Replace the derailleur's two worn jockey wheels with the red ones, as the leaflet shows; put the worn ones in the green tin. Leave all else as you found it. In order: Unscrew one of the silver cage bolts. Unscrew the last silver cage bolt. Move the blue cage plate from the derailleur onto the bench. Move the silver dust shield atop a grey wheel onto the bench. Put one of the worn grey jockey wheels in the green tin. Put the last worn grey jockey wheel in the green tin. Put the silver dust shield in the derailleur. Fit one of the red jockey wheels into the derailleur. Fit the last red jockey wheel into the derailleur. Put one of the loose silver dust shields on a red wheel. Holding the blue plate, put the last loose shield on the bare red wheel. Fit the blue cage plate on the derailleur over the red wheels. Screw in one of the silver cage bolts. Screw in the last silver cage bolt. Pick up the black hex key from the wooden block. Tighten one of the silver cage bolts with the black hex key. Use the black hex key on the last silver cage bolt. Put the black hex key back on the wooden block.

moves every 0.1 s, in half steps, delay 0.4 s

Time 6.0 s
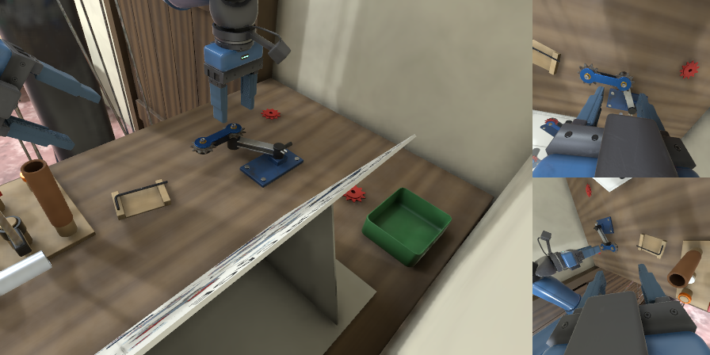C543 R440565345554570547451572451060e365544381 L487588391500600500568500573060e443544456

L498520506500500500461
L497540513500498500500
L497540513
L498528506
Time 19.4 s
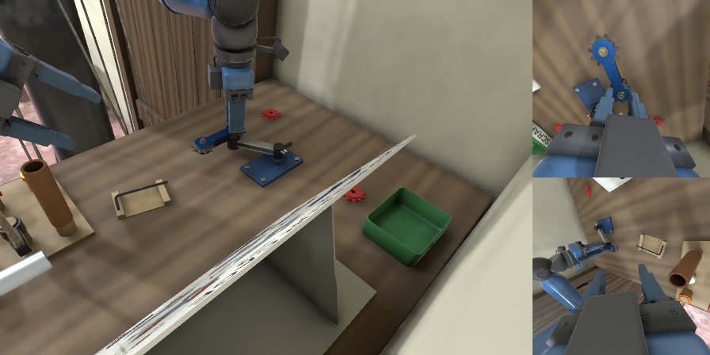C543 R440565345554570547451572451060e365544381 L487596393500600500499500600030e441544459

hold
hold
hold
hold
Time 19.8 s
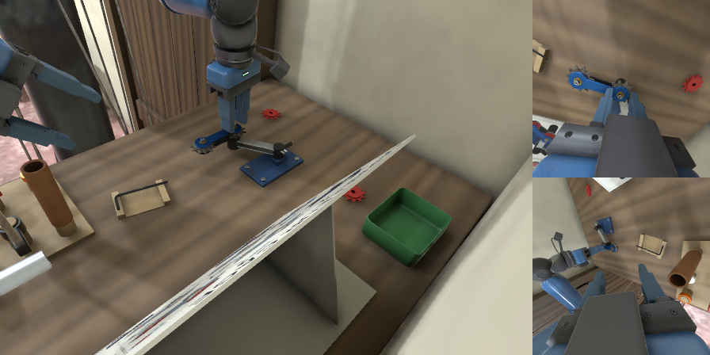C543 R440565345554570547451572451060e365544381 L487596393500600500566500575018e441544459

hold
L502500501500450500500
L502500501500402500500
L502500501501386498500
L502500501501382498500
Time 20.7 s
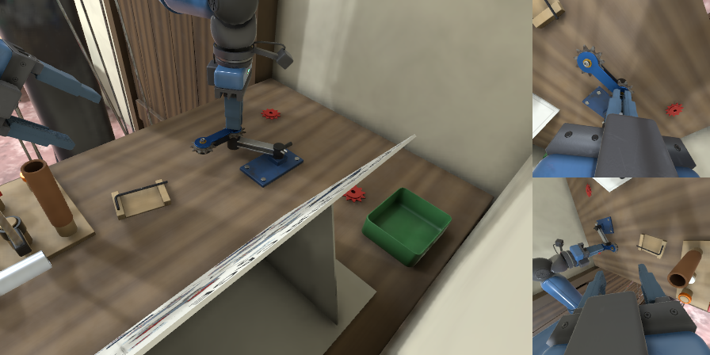C543 R440565345554570547451572451060e365544381 L487596393500600500492500600007e441544459

L500500500500384500500
L500500500500384500500
L503500500500384500500
L503500500500384500500
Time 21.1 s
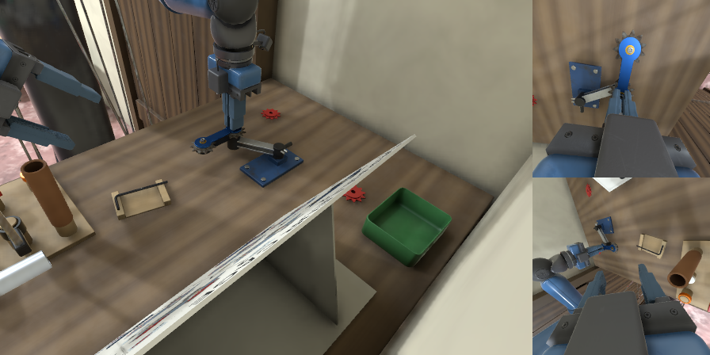C543 R440565345554570547451572451060e365544381 L486596393500600500417500556007e441544459

L503500500500386500500
L503500500500384500500
L503500500500384500500
L503500500500384500500
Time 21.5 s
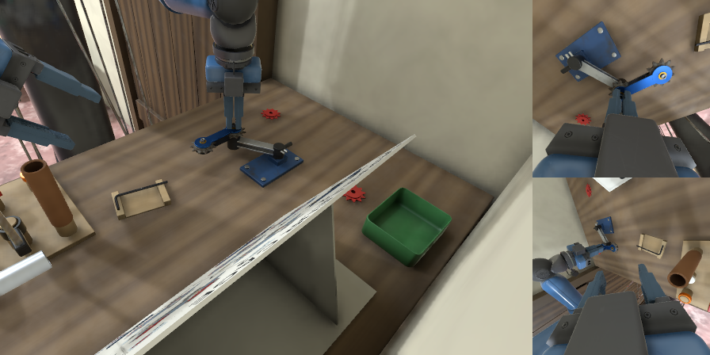C543 R440565345554570547451572451060e365544381 L486596393500600500404500471007e441544459

L503500500500384500500
L503500500501384498500
L504500501501384498500
L504500501500384500500
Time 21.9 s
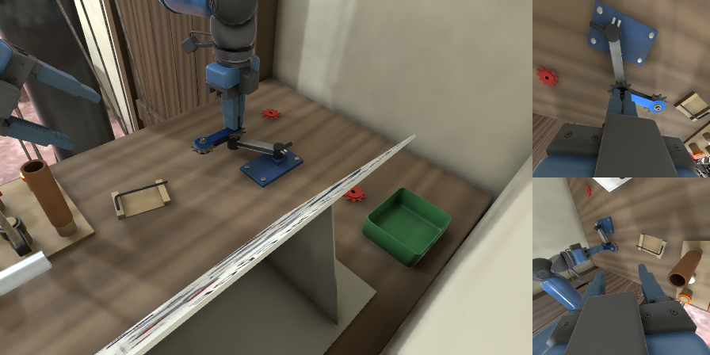C543 R440565345554570547451572451060e365544381 L486596393500600500462500407007e441544459

L504500501500384500500
L504500501501384498500
L503500502501384498500
L503500502501384498500
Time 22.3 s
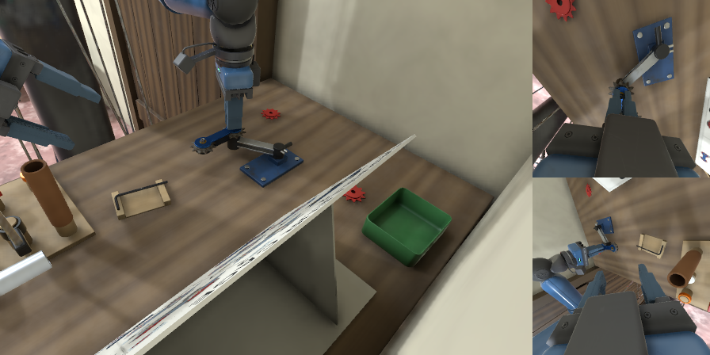C543 R440565345554570547451572451060e365544381 L486596393499600500548500413007e441544458

L503500502501384498500
L503500502501392498523
L503500502501430498500
L502500501501478498500
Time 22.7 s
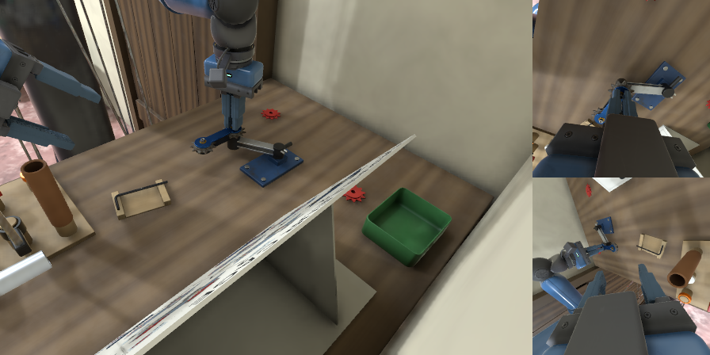C543 R440565345554570547451572451060e365544381 L486596393499600500598501483007e441544458

L502500501500542500500
L500500500500592500500
L500500500500612500500
L500500500500618500500
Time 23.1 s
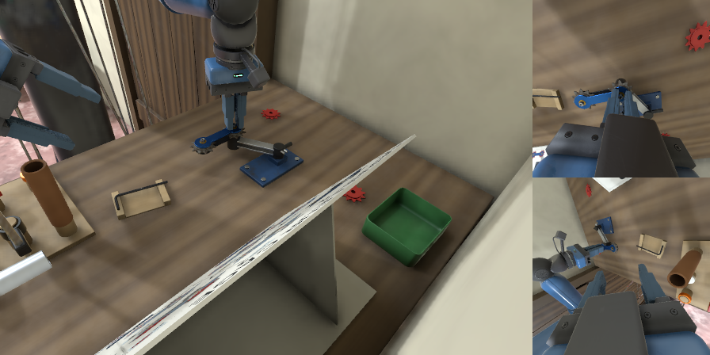C543 R440565345554570547451572451060e365544381 L487596393500600500594500534026e441544458

L500500500500618500500
L499500502500616500500
L499500502500616500500
L500500500500616500500
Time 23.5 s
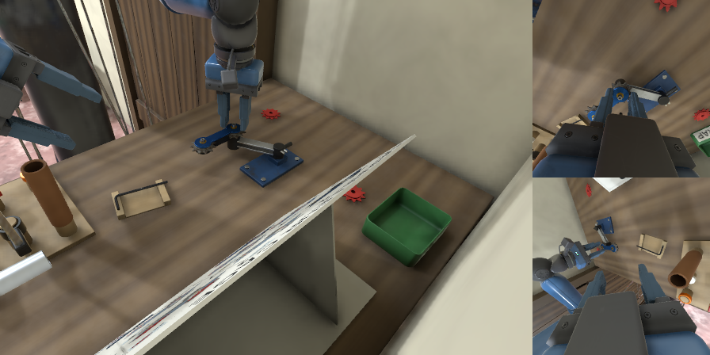C543 R440565345554570547451572451060e365544381 L487596393500600500590500457030e441544458

L500500500500616500500
L500498500500616500500
L500498500500616500500
L500500500500616500500
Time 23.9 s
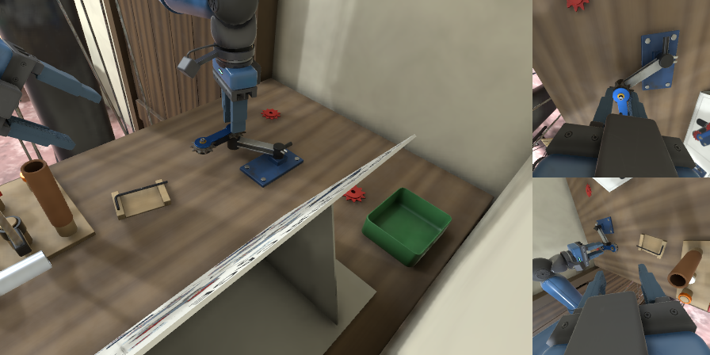C543 R440565345554570547451572451060e365544381 L487596393500600500523500403030e441544459

L500500500500616500500
L500500500500616500500
L500500500500618500500
L500500500500616500500
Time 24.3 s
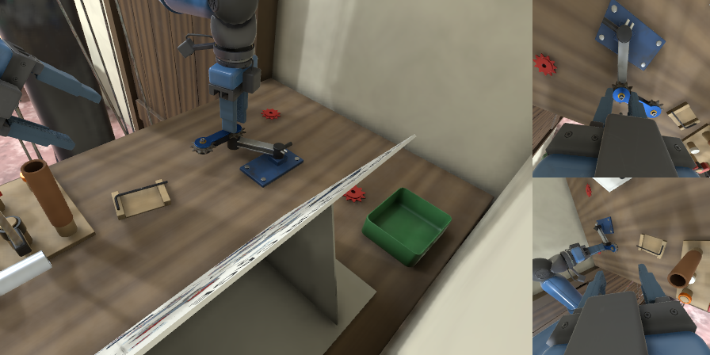C543 R440565345554570547451572451060e365544381 L487596393500600500438500421030e441544459

L500500500500616500500
L500498500500618500500
L500498500500618500500
L500500500500616500500
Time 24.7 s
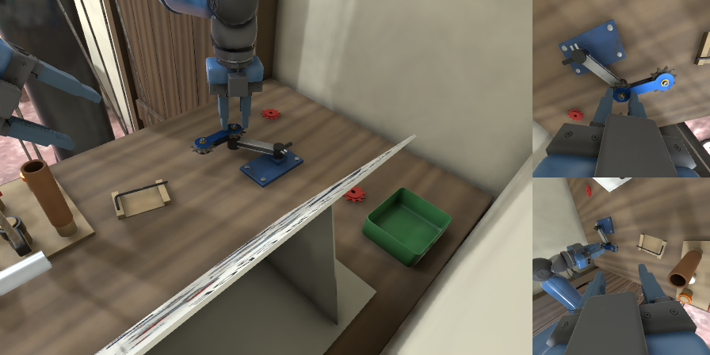C543 R440565345554570547451572451060e365544381 L487596393500600500400500499030e441544459

L500500500501616498500
L500500500500616500500
L500500500500616500500
L499500502500616500470
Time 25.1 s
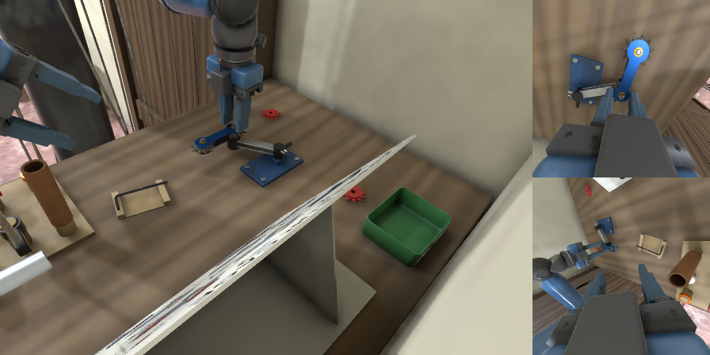C543 R440565345554570547451572451060e365544381 L487596393499600500437500578030e441544458

L499498502500616500500
L500498500500608500500
L500500500500566500500
L500500500500522500500
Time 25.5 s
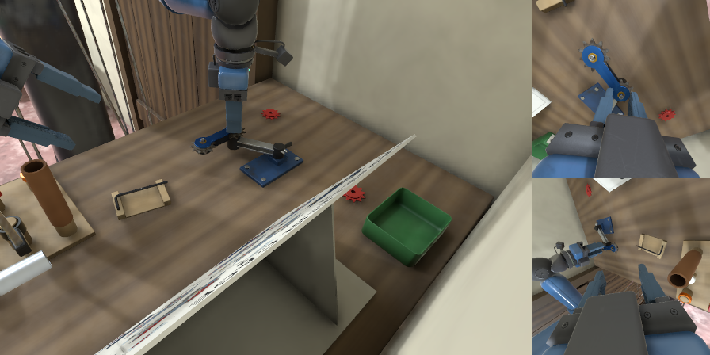C543 R440565345554570547451572451060e365544381 L487596393500600500521500598030e441544458

hold
L502500501500500500500
hold
hold
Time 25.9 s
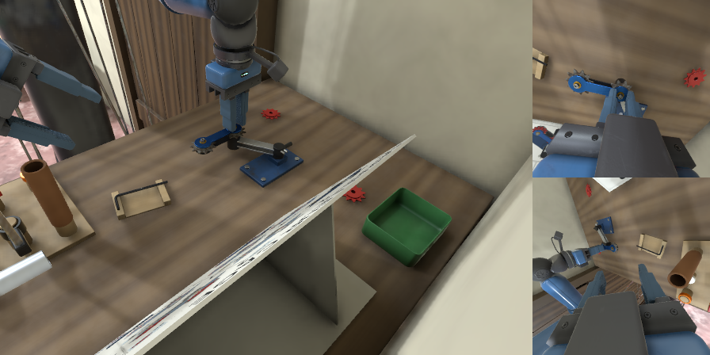C543 R440565345554570547451572451060e365544381 L486596393500600500567500574008e441544458

L502500501500450500500
L502500501500400500500
L502500501500384500500
L502500501500384500500
L502500501500384500500
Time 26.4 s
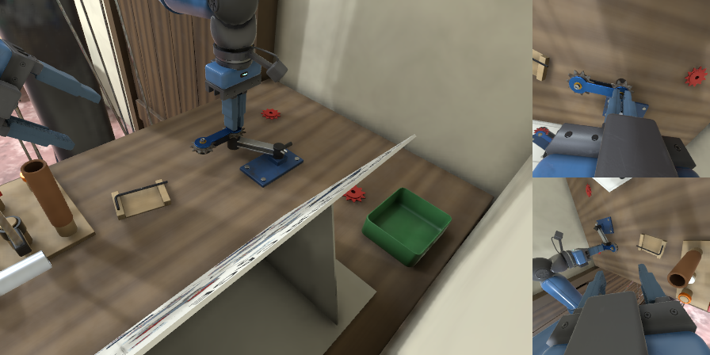C543 R440565345554570547451572451060e365544381 L486596393500600500563500577007e441544458

L502500501501382498500
L502500501501382498500
L500500500500382500500
L500500500500384500500
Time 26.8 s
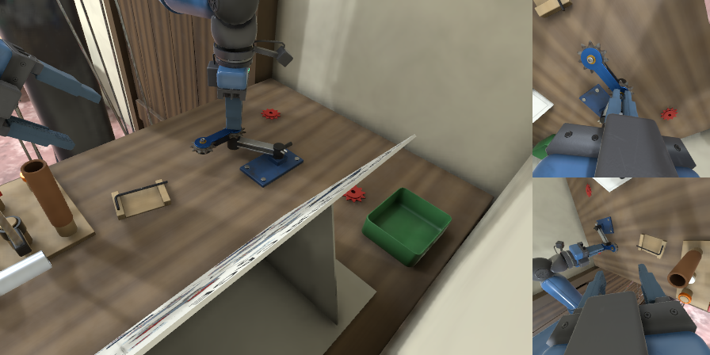C543 R440565345554570547451572451060e365544381 L487596393500600500482500598007e441544459

L503500500500384500500
L503500500500384500500
L503500500500384500500
L503500500500384500500
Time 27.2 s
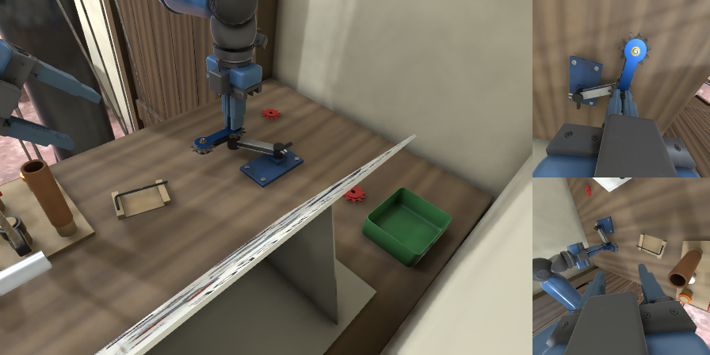C543 R440565345554570547451572451060e365544381 L486596393500600500412500547007e441544459

L503500500500384500500
L503500500501384498500
L503500500501384498500
L503500500500384500500
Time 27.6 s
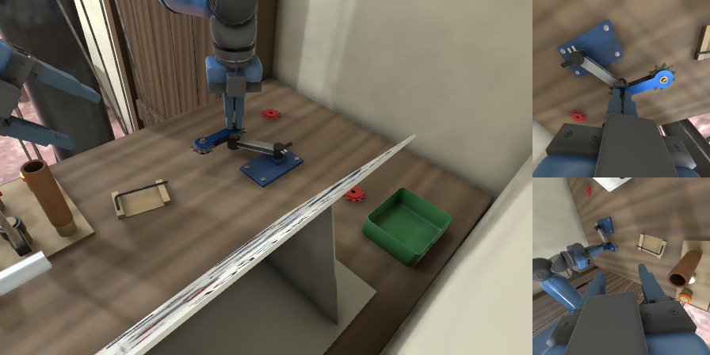C543 R440565345554570547451572451060e365544381 L486596393500600500408500461007e441544459

L503500500500384500500
L504500501501384498500
L504500501501384498500
L504500501501384498500
